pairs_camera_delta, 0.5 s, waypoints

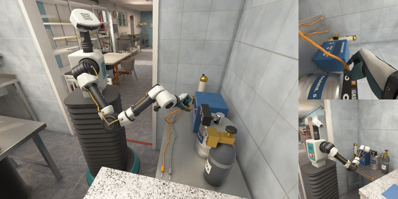R 235 53 796, 74 58 35, 21 -69 70, 3, tips 15 34 124, 16 61 125, 7 45 62, -10 43 56, -22 42 51. Base. Camera 711, -1 -87 -49

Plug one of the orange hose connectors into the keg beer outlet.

position x=+5 y=+11 z=-5 rotation rx=+0.4 ry=-0.8 rz=+1.5 grip=-3 thumb thumb_x=+5 thumb_y=+31 thumb_z=-14 index index_x=+5 index_y=-30 index_z=-15 ring ring_x=+0 ring_y=-1 ring_z=+0 little little_x=+0 little_y=+0 little_z=+0 | base forward=+0 left=+0 turn_left=+0.0
